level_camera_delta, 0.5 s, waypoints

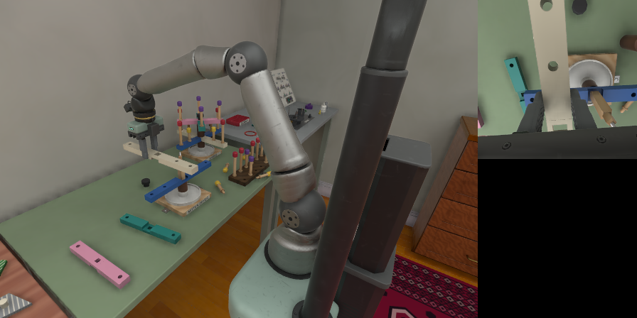R -294 397 792, 0 100 0, 52 0 85, 31. Base. Camera 618, 2 46 89, 100 -4 0

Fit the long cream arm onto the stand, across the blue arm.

R560492556499503500469 B500500500
